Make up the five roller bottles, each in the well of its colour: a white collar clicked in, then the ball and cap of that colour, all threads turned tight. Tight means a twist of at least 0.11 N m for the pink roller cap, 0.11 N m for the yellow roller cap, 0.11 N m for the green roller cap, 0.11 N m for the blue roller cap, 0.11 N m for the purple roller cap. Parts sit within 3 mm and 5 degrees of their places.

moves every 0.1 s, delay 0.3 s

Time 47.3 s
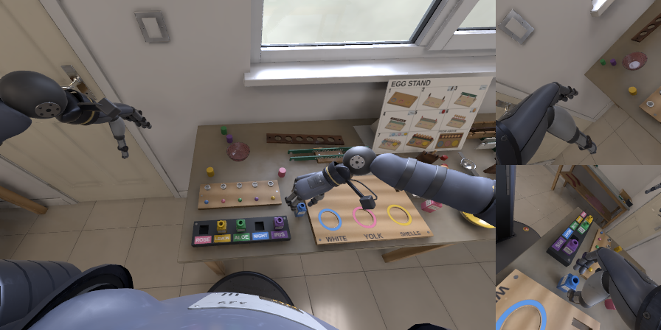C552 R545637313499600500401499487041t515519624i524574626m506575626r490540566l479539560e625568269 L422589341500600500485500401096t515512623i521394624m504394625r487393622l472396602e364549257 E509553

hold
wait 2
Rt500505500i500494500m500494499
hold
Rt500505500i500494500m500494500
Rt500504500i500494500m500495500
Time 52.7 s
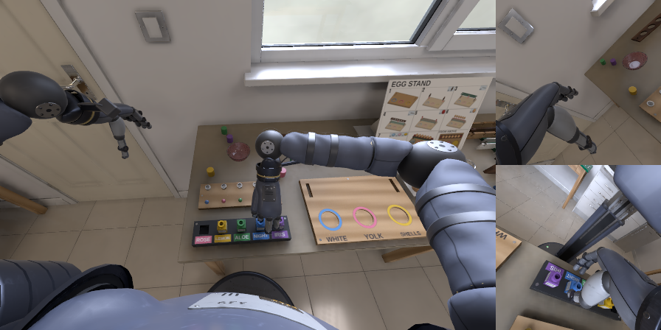C552 R522627300499600500491500400040t515519624i524575626m506574625r490540561l478540554e596567298 L422589341500600500485500401096t515512623i521394624m504394625r487393622l472396602e365549257 E509553

R552501506501520504500i499499499r500500502e545496456
R553501506502521504500r500500502e540494454
R553501506502522504500r500500502e535493453
R552501506503522504500e530493452
R552501506503522504500e525492453
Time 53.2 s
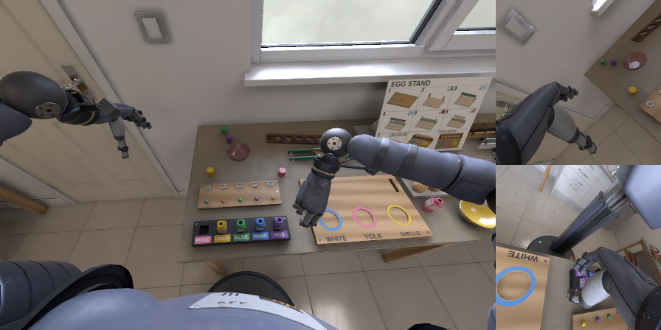C552 R551628304491600504457500410040t515519624i524574625m506574625r490540564l478539559e623565274 L422589341500600500485500401096t515512623i521394624m504394625r487393622l472396602e364550257 E509553

R552501505504523504500
R551501505504524503500
R551501505504523503500
R552502505505523502500
R552501505505523502500
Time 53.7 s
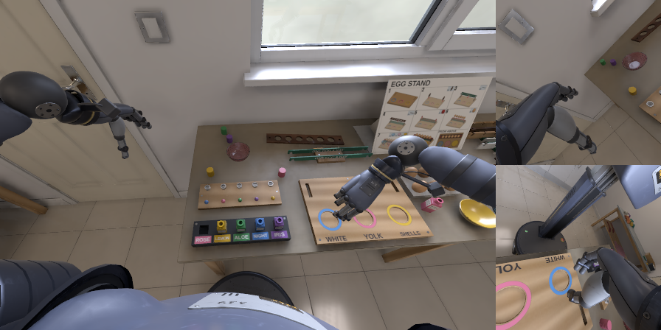C552 R579628307487598515423499436040t515519624i523574625m506574625r490540566l478539559e636561249 L422589341500600500485500401096t515512623i521394624m504394625r487393622l472396602e364550257 E509553

R551501505505523502500
R550501506505523501500
R550501506505522501500
R551501506505522500500
R551501505505521499500
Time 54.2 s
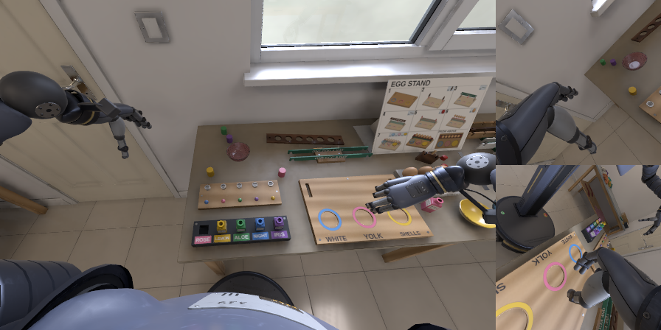C552 R608629311492596528403499476040t515519624i523574625m506574625r490540566l478539559e639557232 L422589341500600500485500401096t515512623i521394624m504394625r487393622l472396602e364550257 E509553

R550501505505520499500
R550502506504519499500
R550501507504517499500
R548502506504515499500
R545503505503514499500
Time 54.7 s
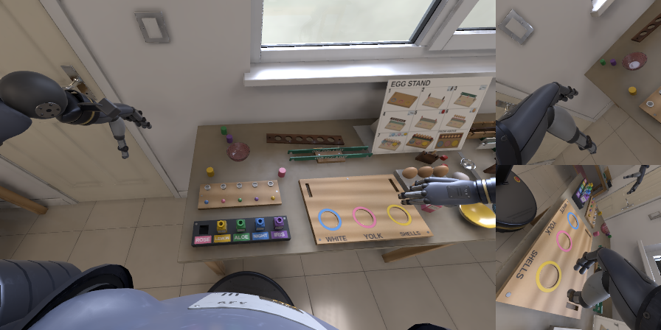C552 R637629315506593538401499516040t515519624i523574625m506574625r490540566l478539559e639555226 L422589341500600500485500401096t515512623i521394624m504394625r487393622l472396602e364550257 E509553

R534506504502510499500e500502510
R521507503502506499500
R510505502501503499500
R502503500500501499500
hold
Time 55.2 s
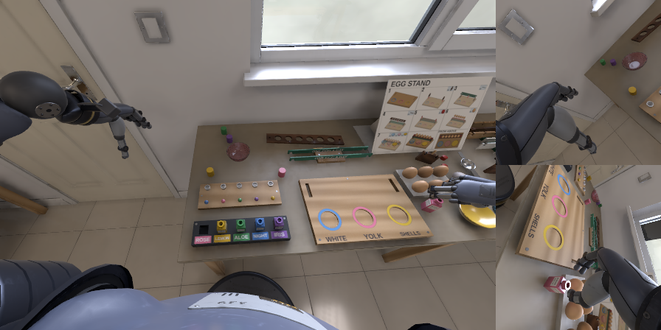C552 R660631318516590540408499540040t515519624i523574625m506574625r490540566l478539559e639557230 L422589341500600500485500401096t515512623i521394624m504394625r487393622l472396602e364550257 E509553

hold
R497506499
R495512499499501500500
R496515499
R499514500
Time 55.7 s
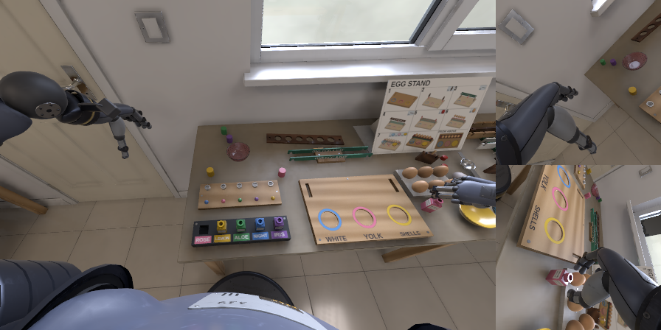C552 R661633318518590540409499541040t515519624i523574625m506574625r490540566l478539559e639558230 L422589341500600500485500401096t515512623i521394624m504394625r487393622l472396602e364550257 E509553

R500513500500500499500
R500511500
R500507499
R500502500
hold
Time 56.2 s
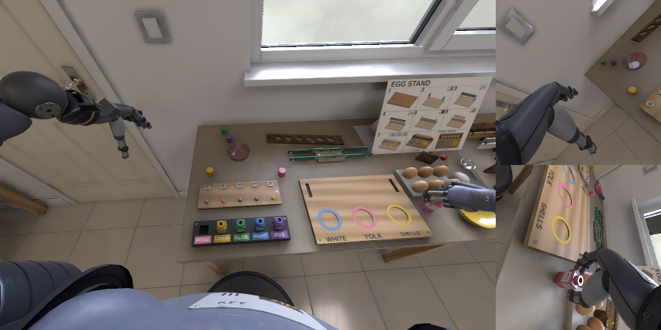C552 R660640318518590539409500542040t515519624i523574625m506574625r490540566l478539559e639560232 L422589341500600500485500401096t515512623i521394624m504394625r487393622l472396602e364550257 E509553

hold
Rt500504500i500497500m500497500
Rt500505500m500496500
Ri500497500m500496500
Rt500504500i500497500m500496500
Rt500504500i500497500m500496500
Rt500504500i500497500m500496500
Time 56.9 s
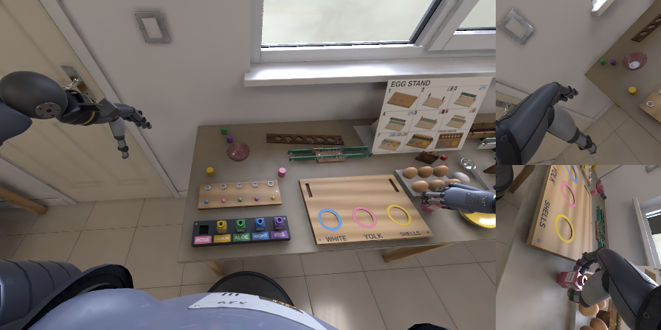C552 R660641318518590539409500542034t515523624i523571625m506571625r490540566l478539559e639560232 L422589341500600500485500401096t515512623i521394624m504394625r487393622l472396602e364550257 E509553

Rt500504500i500497500m500496500
Rt500499500i500497500m500501500
Ri500497501
Rt500505499i500501500m500498499
Rt501514497i500497499m500493498r500500498l501501498
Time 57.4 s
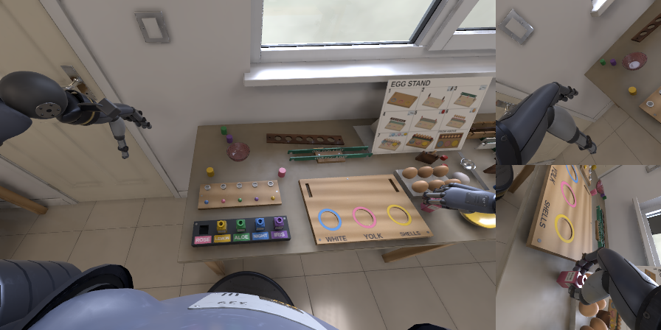C552 R660641318518590539409500542026t515526625i523567625m506567625r490540566l478539559e639560232 L422589341500600500485500401096t515512623i521394624m504394625r487393622l472396602e364550257 E509553

Rt502522494i499494498m500490497r500500497
R500498500t502521493i499490497m500489496l501501497
R500489500500499500500r500500497
R500478500500498500500r500500497l500500498
R499464500500495500500t501519494l500500498
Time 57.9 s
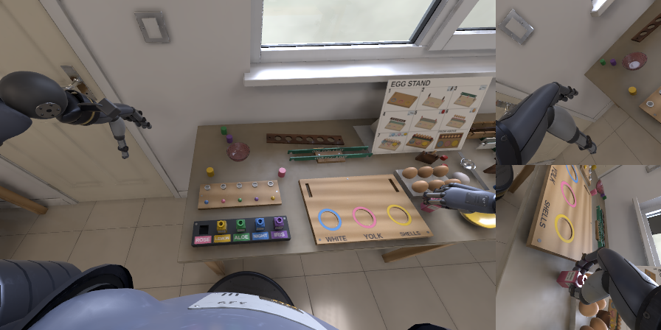C552 R660641317518590539409500542023t515529624i523567625m506567625r490540564l479540558e639560232 L422589341500600500485500401096t515512623i521394624m504394625r487393622l472396602e364550257 E509553

R496456499500492500500r500500497l500500498
R481460497500489500500
R465471495500488500500m499489496r500501497l500501498
R454484495500488500500
R449494494500487501500
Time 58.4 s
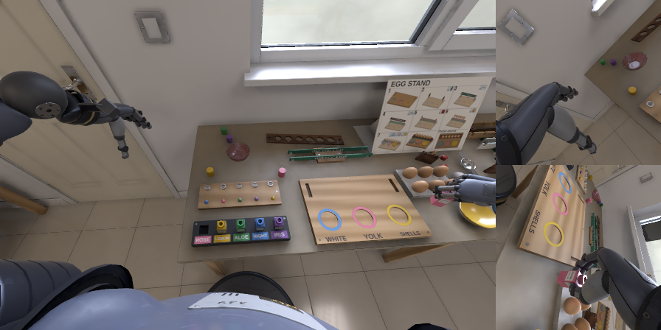C552 R658625317515590541406500533023t515529624i524567625m507566625r490540560l479540554e639555227 L422589341500600500485500401096t515512623i521394624m504394625r487393622l472396602e364550257 E509553

R448499494500486501500r500501498l500501498
R449500494500486501500
R448500494500485500500
R448499494500485500500r499501499
R448499495500484501500
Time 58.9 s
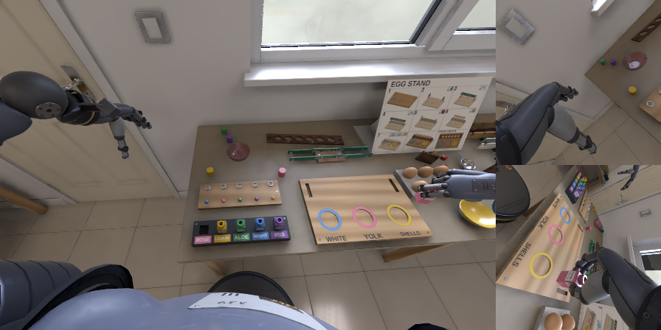C552 R632619314504590544400500509023t516529624i524567625m506566625r490541557l478541552e639552221 L422589341500600500485500401096t515512623i521394624m504394625r487393622l472396602e364550257 E509553

R449500495500484501500
R449500495499484501500
R449500494499483500500
R448500494500483500500e500505522
R448500495500483501500e499504525
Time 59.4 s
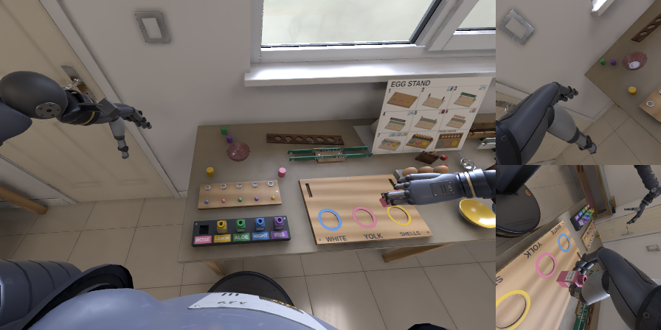C552 R603619311491590543402500480023t516529624i524567625m506566625r490542556l478542551e640554225 L422589341500600500485500401096t515512623i521394624m504394625r487393622l472396602e364550257 E509553

R449499495500483501500
R449500494500482500500
R449499495500482500500
R448499495500483500500
R448500495500483501500e487510542
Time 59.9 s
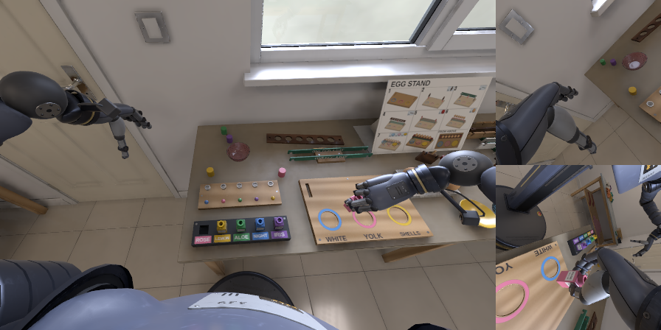C552 R574619308478590537414500449023t516529624i524567625m506566625r490542556l478542551e638558239 L422589341500600500485500401096t515512623i521394624m504394625r487393622l472396602e364550257 E509553

R448500495500483501500e483509545
R449499495500483500500e479510546
R449499495500483500500e474510547
R448499496500483500500e470510547
R448499495500484501500e465508546
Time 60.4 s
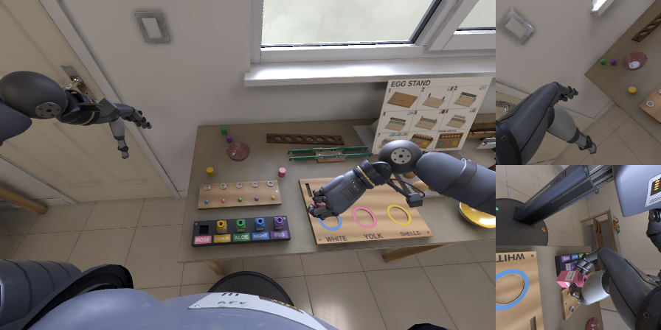C552 R545619304467590528436500424023t516529624i524567625m506566625r490542556l478542551e630564263 L422589341500600500485500401096t515512623i521394624m504394625r487393622l472396602e364550257 E509553

R448500495500485501500e460507544
R448500495500485500500e456506542
R448499495500485500500e453507538
R448499495500485501500e449506534
R448499495500486501500e447504530
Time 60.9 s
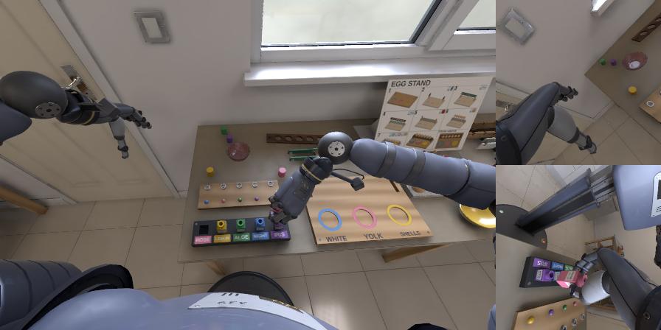C552 R516619301460590516462500407023t516529624i524567625m506566625r490542556l478542551e609568288 L422589341500600500485500401096t515512623i521394624m504394625r487393622l472396602e364549257 E509553

R448500495501487500500e446503525
R448501495501488500500e444504520
R449503495500488500500e442504515
R453511495500489500500e445507509
R460519495500491501500e452511503
